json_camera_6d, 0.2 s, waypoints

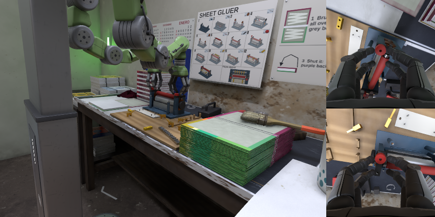R 88 -93 1121, -2 96 29, -79 -19 58, 29, tips 19 -23 146, 18 23 147, -18 21 147, -18 -22 147. L -54 -136 1262, 0 97 22, 51 -19 84, 28, tips 18 22 147, 18 -22 147, -18 -20 146, -18 20 146. Base. Camera 1185, 5 -97 -25
{"right": {"position": [0.088, -0.093, 1.121], "rotation": [-0.608, 0.217, -0.764, -0.794, -0.189, 0.578], "gripper": 0.029, "thumb": [0.019, -0.023, 0.146], "index": [0.018, 0.023, 0.147], "middle": [-0.018, 0.021, 0.147], "ring": [-0.018, -0.022, 0.147]}, "left": {"position": [-0.054, -0.136, 1.262], "rotation": [-0.859, -0.119, 0.499, 0.513, -0.189, 0.837], "gripper": 0.028, "thumb": [0.018, 0.022, 0.147], "index": [0.018, -0.022, 0.147], "middle": [-0.018, -0.020, 0.146], "ring": [-0.018, 0.020, 0.146]}, "base": [0.000, 0.000, 0.000]}

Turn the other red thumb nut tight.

{"right": {"position": [0.080, -0.094, 1.124], "rotation": [-0.165, 0.285, -0.944, -0.985, -0.088, 0.145], "gripper": 0.029, "thumb": [0.019, -0.023, 0.146], "index": [0.018, 0.022, 0.147], "middle": [-0.018, 0.022, 0.147], "ring": [-0.018, -0.022, 0.147]}, "left": {"position": [-0.051, -0.138, 1.271], "rotation": [-0.999, -0.007, 0.032, 0.033, -0.247, 0.968], "gripper": 0.029, "thumb": [0.018, 0.023, 0.147], "index": [0.018, -0.022, 0.147], "middle": [-0.018, -0.021, 0.146], "ring": [-0.018, 0.021, 0.146]}, "base": [0.000, 0.000, 0.000]}
